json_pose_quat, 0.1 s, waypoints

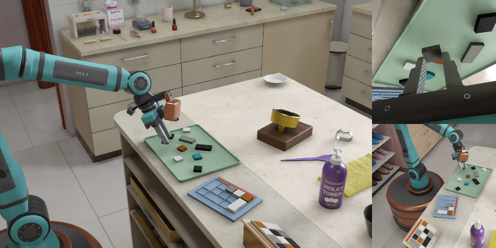R 520 -232 56, 24 -35 -91, 82 57 0, 26. Camera -371 -1311 849, 60 65 -47, 73 -69 -3
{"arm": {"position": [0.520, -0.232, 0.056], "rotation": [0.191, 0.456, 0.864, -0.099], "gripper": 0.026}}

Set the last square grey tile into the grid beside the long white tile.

{"arm": {"position": [0.497, -0.324, 0.066], "rotation": [0.184, 0.516, 0.828, -0.115], "gripper": 0.019}}
